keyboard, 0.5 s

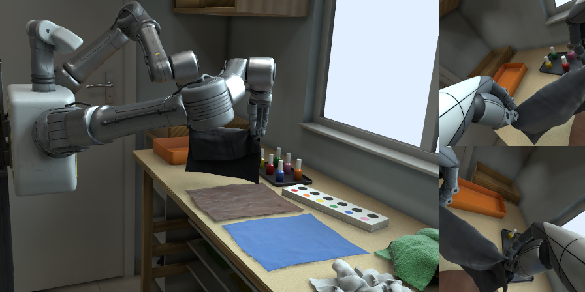R 126 325 1447, 0 100 0, 15 0 99, 0, tips 19 50 133, 24 65 134, 6 58 139, -12 55 132. L -61 323 1477, 1 100 0, -15 1 -99, 1, tips 20 -56 132, 25 -70 135, 7 -77 134, -11 -71 131. Base. Camera 517, 1 25 97, 100 -5 0

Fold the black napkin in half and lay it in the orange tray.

L> x1 B 27 -35 11.9
